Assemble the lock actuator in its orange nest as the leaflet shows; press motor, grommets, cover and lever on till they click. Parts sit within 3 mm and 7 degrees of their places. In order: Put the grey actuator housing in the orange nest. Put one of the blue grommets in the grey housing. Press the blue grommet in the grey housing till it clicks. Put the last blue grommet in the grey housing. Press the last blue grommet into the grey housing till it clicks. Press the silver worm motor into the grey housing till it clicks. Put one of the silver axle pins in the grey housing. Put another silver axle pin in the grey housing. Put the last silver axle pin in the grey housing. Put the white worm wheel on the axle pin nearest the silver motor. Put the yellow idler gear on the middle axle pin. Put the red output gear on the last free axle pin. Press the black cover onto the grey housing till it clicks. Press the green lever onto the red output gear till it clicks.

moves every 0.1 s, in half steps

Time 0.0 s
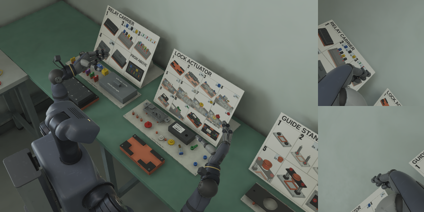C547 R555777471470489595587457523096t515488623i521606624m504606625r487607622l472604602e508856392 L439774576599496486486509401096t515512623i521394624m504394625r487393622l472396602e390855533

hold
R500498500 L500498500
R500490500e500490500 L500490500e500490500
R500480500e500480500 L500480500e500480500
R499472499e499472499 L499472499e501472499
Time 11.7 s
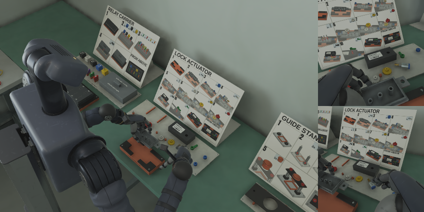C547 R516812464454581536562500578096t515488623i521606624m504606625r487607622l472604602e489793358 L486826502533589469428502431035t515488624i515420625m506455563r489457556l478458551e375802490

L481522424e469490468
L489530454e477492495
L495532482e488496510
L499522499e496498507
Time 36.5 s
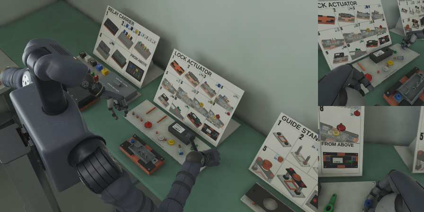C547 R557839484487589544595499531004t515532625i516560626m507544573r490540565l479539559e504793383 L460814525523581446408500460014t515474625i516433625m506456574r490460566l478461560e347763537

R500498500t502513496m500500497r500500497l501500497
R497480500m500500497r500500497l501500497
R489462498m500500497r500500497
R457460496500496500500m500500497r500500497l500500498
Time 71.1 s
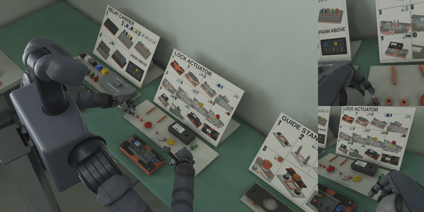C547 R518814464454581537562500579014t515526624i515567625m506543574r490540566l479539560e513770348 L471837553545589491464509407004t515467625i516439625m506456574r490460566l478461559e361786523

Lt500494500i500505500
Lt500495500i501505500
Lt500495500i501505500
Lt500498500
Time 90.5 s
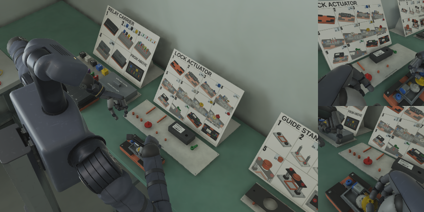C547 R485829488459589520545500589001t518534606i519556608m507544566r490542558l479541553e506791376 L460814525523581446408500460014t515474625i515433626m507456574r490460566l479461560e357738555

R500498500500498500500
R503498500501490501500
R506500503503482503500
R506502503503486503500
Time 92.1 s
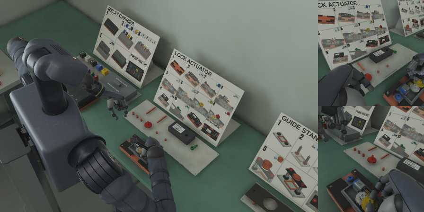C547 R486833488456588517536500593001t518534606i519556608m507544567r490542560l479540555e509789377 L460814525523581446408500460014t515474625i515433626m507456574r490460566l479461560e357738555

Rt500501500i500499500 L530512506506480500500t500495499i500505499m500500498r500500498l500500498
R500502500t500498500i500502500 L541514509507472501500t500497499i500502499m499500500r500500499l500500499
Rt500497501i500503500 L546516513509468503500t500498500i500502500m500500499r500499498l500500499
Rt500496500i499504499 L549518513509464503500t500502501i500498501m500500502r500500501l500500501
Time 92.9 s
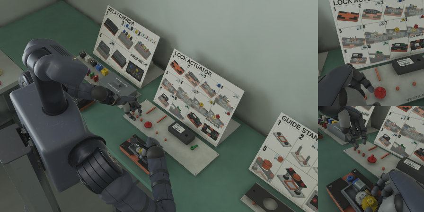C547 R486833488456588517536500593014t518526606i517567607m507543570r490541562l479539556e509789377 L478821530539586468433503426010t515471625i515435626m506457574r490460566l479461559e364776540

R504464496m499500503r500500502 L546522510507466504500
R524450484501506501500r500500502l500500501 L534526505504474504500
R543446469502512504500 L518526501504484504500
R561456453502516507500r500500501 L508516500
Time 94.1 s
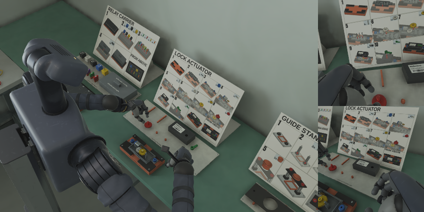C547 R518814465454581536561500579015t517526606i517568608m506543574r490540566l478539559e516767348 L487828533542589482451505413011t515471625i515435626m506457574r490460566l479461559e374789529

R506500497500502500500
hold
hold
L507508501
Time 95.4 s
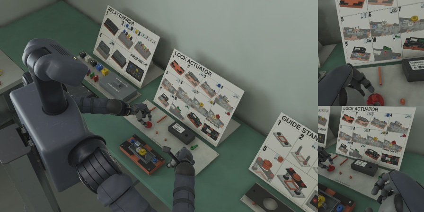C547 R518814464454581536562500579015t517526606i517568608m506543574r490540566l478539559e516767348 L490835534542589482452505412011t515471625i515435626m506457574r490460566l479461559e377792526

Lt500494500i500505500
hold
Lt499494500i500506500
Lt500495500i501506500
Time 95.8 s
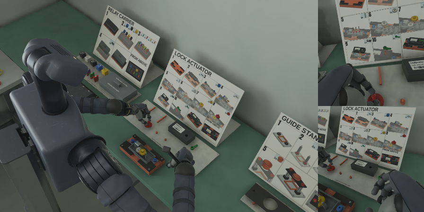C547 R518814464454581536562500579015t517526606i517568608m506543574r490540566l478539559e516767348 L490835534542589482452505412002t515465625i516440626m506457574r490460566l479461559e377792526

Lt500495500i501506500
L499502501t500498499
L499502501t500494498i500505498m500500499r500500499
Lt501490496i501509496m500500497r500500497l500500497
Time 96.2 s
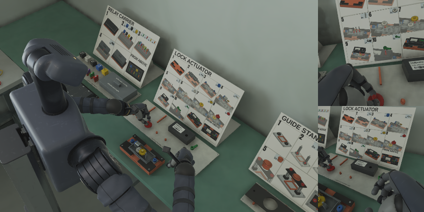C547 R518814464454581536562500579015t517526606i517568608m506543574r490540566l478539559e516767348 L490835534542589482452505412000t515464625i516444626m506457573r490460565l479461559e377792526

L500500500i501508497l501500497
L500496500t500489497i501508497m500500497r500500497
L500490500t500490497m500500497r500500497l501499498
L500486500m500500497r500500497l501500498
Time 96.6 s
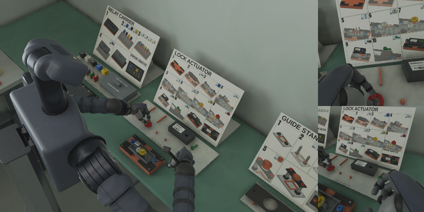C547 R518814464454581536562500579015t517526606i517568608m506543574r490540566l478539559e516767348 L490834533542589482452505412000t515463624i516444625m506456569r490460561l479460555e377791527

L500478497m500500497r500500497l500500498e500494511
L500466489m500500497r500500497l500500498
L500460462
L499462425500498500500t501491497m500500497r500499498l500499498
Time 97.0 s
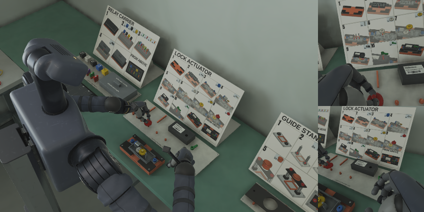C547 R518814464454581536562500579015t517526606i517568608m506543574r490540566l478539559e516767348 L490826528542589483452505412000t515463624i516443625m506456566r491460558l479460553e377791527

L498468400
L498472391500496500500e519534441
L498476388m500499498r499499499l500499499e523534437
L498476391500498500500e525532430
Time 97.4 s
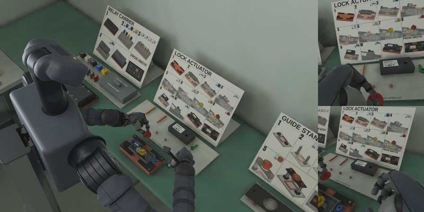C547 R518814464454581536562500579015t517526606i517568608m506543574r490540566l478539559e516767348 L490821507542589484454506411000t515463624i516443625m506456564r490459557l479459552e381799514

L498480394500498500500e526528426
L497484398500496500500t502491497r500498499e523524426
L497496418e515516443
L498516452
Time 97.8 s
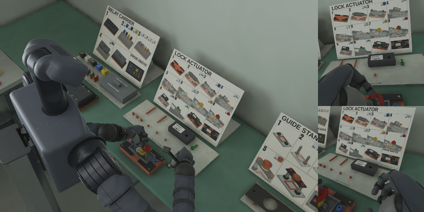C547 R518814464454581537562500579015t517526606i517568608m506543574r490540566l478539559e516767348 L489818485543589485456506410000t516463624i516443625m506455563r490457556l478459551e386804499

R499500501 L499524480
hold
hold
hold
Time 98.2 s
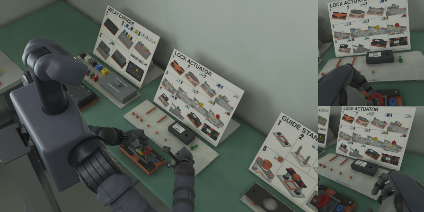C547 R518814464454581536562500579015t517526606i517568608m506543574r490540566l478539559e516767348 L489821484543589485456506410000t516463624i516443625m506455563r490457556l478459551e386804498

hold
L500500500499498501500
L499502499496492504500
L500504497496492504500
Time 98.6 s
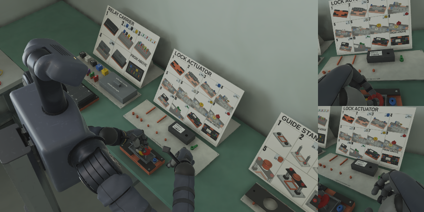C547 R518814464454581536562500579015t517526606i517568608m506543574r490540566l478539559e516767348 L489821483542590484459503409000t516463624i516443625m506455563r490457556l478459551e386804496

L500506497499496504500
L500506500
L499508501
L499510501
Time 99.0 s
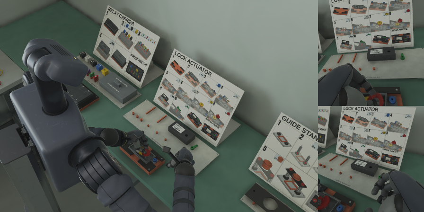C547 R518814464454581536562500579015t517526606i517568608m506543574r490540566l478539559e516767348 L489822483540590485460502408000t516463624i516443625m506455563r490457556l478459551e387804495

L500510500
L500510500
L500510500
L500508500
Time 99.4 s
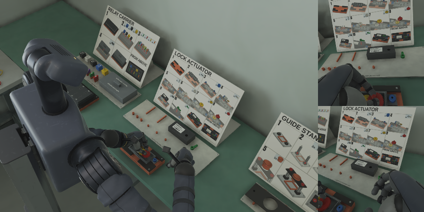C547 R518814464454581536562500579015t517526606i517568608m506543574r490540566l478539559e516767348 L489825483540590485460502408000t516463624i516443625m506455563r490457556l478459551e386804495

hold
hold
hold
L500500500t500494498i501506498
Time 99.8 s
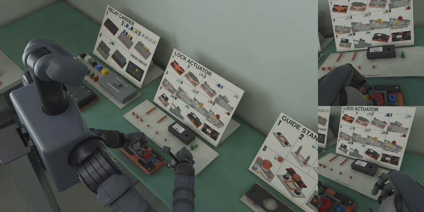C547 R518814464454581536562500579015t517526606i517568608m506543574r490540566l478539559e516767348 L489825483540590485460502408000t516463624i516443625m506455563r490457556l478459551e386804495

L500502500t500498500i500502500
Lt500501500i500499500
Lt500502500i500498500
Lt500503500i499497500
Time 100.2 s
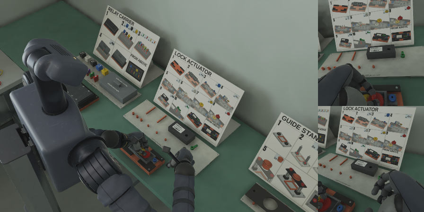C547 R518814464454581536562500579015t517526606i517568608m506543574r490540566l478539559e516767348 L489825483540590485460502408002t515465624i516442626m506455563r490457556l478459551e386804495

Lt500504500i499495500m500500501
Lt500512500i499487500m500499504r500501502l501502503
L500496500t500519500i500480500m500502507r500502506l500502505
L500482503t500525500i500476500m500501504r500501504
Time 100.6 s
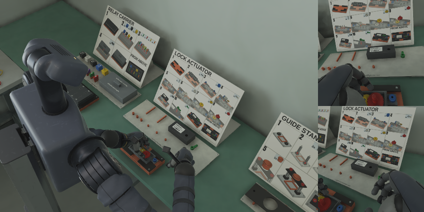C547 R518814464454581536562500579015t517526606i517568608m506543574r490540566l478539559e516767348 L489825483540590485460502408025t515481625i515424626m507456568r490459560l478461555e386804495

L506466508t500520500i500481500m500501506
L529470527499506499500m500500505r500502503l501500502e532500524
L554482551499514499500r500502504e545496551
L569498567500518500500e547492564
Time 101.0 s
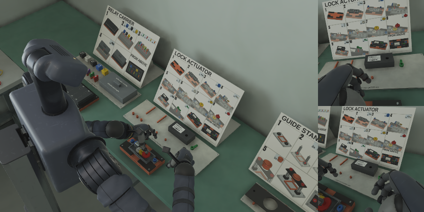C547 R518814464454581537562500579015t517526606i517568608m506543574r490540566l478539559e516767348 L497820491540590482454502411049t515497625i515410626m507456574r490461564l479461557e392804500

L573508571497522500500r500500502l500500502
L573514571497524500500
L570514571499522499500r500499501
L572514570499522499500r500499501e544474564
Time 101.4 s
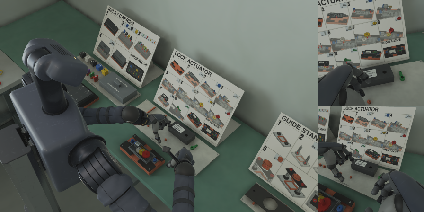C547 R518814464454581536562500579015t517526606i517568608m506543574r490540566l478539559e516767348 L513823506536590474440501420049t515497625i515410626m507456574r490460566l479461559e402801514

L572516570499522499500e547468564
L567518566497522500500
L557520559497518500500
L538522538499512499500
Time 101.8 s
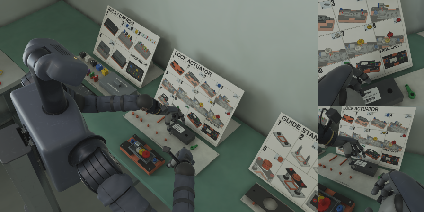C547 R518814464454581536562500579015t517526606i517568608m506543574r490540566l478539559e516767348 L526827519531589467429499430049t515497625i515410626m507456574r490460566l479461559e412794525

L519524518
L506518505
hold
hold
hold
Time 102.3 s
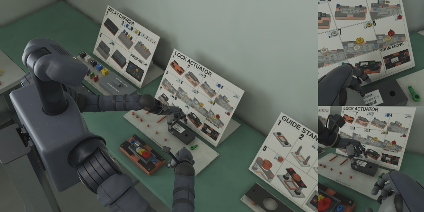C547 R518814464454581536562500579015t517526606i517568608m506543574r490540566l478539559e516767348 L528829520531589467428500431049t515497625i515410626m507456574r490460566l479461559e414793526

L507508498
L513516495
L513522495
L510524498
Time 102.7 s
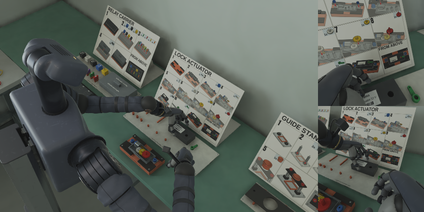C547 R518814464454581536562500579015t517526606i517568608m506543574r490540566l478539559e516767348 L530832520531589467428500431049t515497625i515410626m507456574r490460566l479461559e416794525

L506522500
L501516501
L499508501
hold
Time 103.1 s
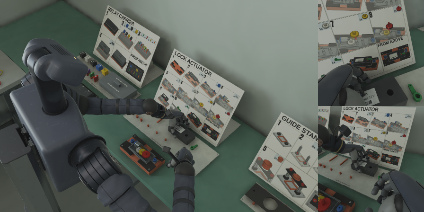C547 R518814464454581536562500579015t517526606i517568608m506543574r490540566l478539559e516767348 L530836520531589467428500431049t515497625i515410626m507456574r490460566l479461559e417794523

hold
Lt500497500i500502500
hold
L497500500t500497500i500502500
Lt500497500i500503500
Lt500497500
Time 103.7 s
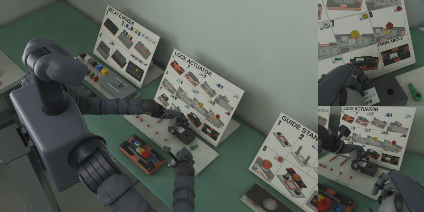C547 R518814464454581536562500579015t517526606i517568608m506543574r490540566l478539559e516767348 L530836520531589467428500431043t515493625i515413626m507456574r490460566l479461559e416794523

Lt500497500i500503500
Lt500497500i500503500
Lt500497500
Lt500497500i500503500
L500500500t500497500i500503500
Lt500497500i500503500
Lt500501500i500499500
Lt500495499i500505499r500500499
Lt501488499i501512499m500500497r500500497l500500497
Lt501483498i501517498l501500497
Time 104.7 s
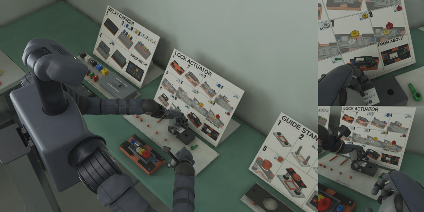C547 R518814464454581536562500579015t517526606i517568608m506543574r490540566l478539559e516767348 L530836520531589467428500431035t515487624i515419625m507456573r490460565l478461558e416794523

Lm500500497r500500497
L500490500t501481497i502518497m500500497r500500497l501499498
L500472500m500500497l500499498
L491450495m500500497r500500497l500500498
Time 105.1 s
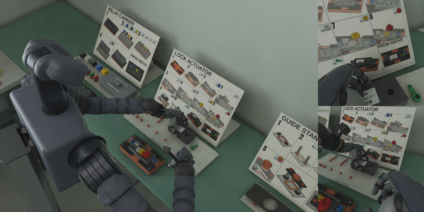C547 R518814464454581536562500579015t517526606i517568608m506543574r490540566l478539559e516767348 L530834520531589467428500431034t515487624i515419625m507456569r490460561l479460555e416794524

L473434482m500500497r500500497l500500498
L449440469e464500512
L431458457m500500497r500499498l500499498e448506506
L421472450e438510496
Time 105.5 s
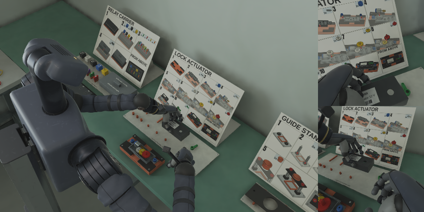C547 R518814464454581536562500579015t517526606i517568608m506543574r490540566l478539559e516767348 L520821514532589467428500431034t515486624i516419625m507456565r491460558l479460553e409794526

L418480447e435512491
L418482447m500499498r499499499l500499499e435508491
L416482446
L416482446
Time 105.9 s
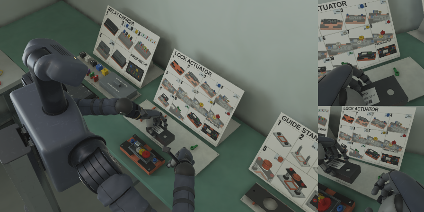C547 R518814464454581536562500579015t517526606i517568608m506543574r490540566l478539559e516767348 L502817502532589467428500431034t515486624i516419625m507455563r490458557l478458551e394796523

L416484446r500499499
L423498450
L436520460e439494484
L457536473
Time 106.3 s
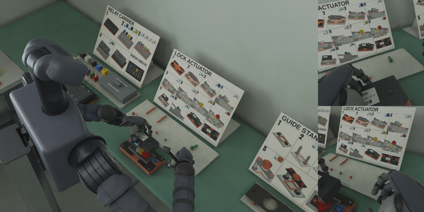C547 R518814464454581536562500579015t517526606i517568608m506543574r490540566l478539559e516767348 L488816493532589467428500431034t515486624i516419625m507455562r490458556l478458551e380796519

L481538488
L497530497
hold
hold
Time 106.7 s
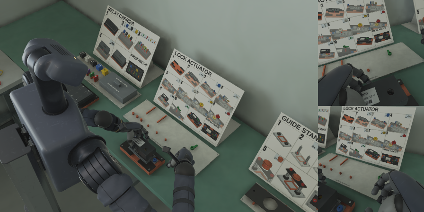C547 R518814464454581536562500579015t517526606i517568608m506543574r490540566l478539559e516767348 L484823491531589467428500431034t515486624i516419625m507455562r490458556l478458551e376796518

hold
hold
L499504501
L499508501
L497510500501498501500
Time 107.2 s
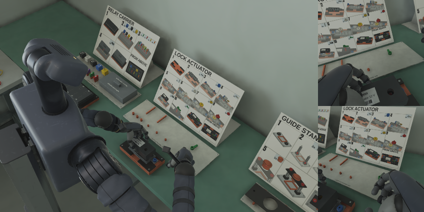C547 R518814464454581536562500579015t517526606i517568608m506543574r490540566l478539559e516767348 L484823491531589467428500431034t515486624i516419625m507455562r490458556l478458551e376796518

L499510499
L500510500
L500510500
L500510500
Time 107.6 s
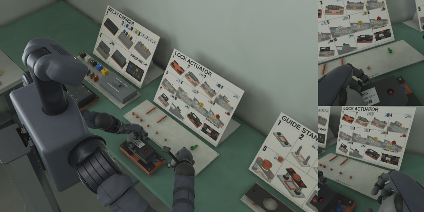C547 R518814464454581536562500579015t517526606i517568608m506543574r490540566l478539559e516767348 L484826491531589468428500430034t515486624i516419625m507455562r490458556l478458551e375796517

L500510500
hold
hold
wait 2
L500500500500502497500
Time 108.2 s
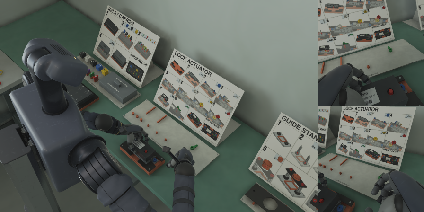C547 R518814464454581536562500579015t517526606i517568608m506543574r490540566l478539559e516767348 L484827491531589468428500430034t515486624i516419625m507455562r490458556l478458551e375796516

L500502500
L499506501
L500506500
L500508500
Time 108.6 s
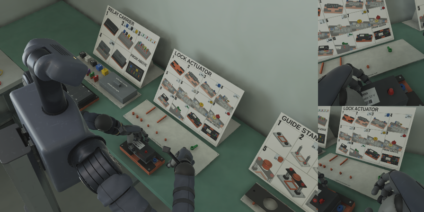C547 R518814464454581536562500579015t517526606i517568608m506543574r490540566l478539559e516767348 L484828491532589467428501431034t515486624i516419625m507455562r490458556l478458551e374796516

L500510500
L500510500
L500510500
L500512500
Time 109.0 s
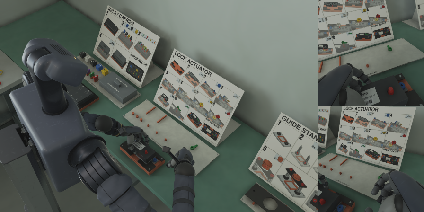C547 R518814464454581536562500579015t517526606i517568608m506543574r490540566l478539559e516767348 L484830491532589467428501431034t516487624i516419625m507455562r490458556l478458551e374796516

hold
L500510500
hold
hold
L500504500t500491499i500509499
